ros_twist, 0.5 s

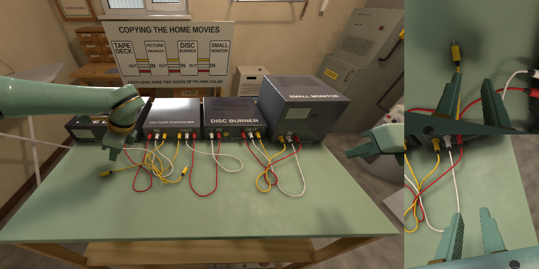R 427 -378 174, 45 -1 -89, 0 -100 1, 22. L 516 283 75, -1 45 -89, 100 3 0, 26. Base. Head 0 41. Camera 178 0 454, 75 0 -66, 0 -100 0

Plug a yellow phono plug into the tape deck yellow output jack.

right_twist: {linear: {x: 0.000, y: 0.000, z: 0.000}, angular: {x: 0.00, y: 0.00, z: 0.00}}
right_gripper: {position: 0.022}
left_twist: {linear: {x: -0.047, y: 0.047, z: -0.018}, angular: {x: -0.01, y: 0.01, z: 0.57}}
left_gripper: {position: 0.026}
cmd_vel: {linear: {x: 0.000, y: 0.000}, angular: {z: 0.000}}
head: {pan: 0.00, tilt: 0.00}
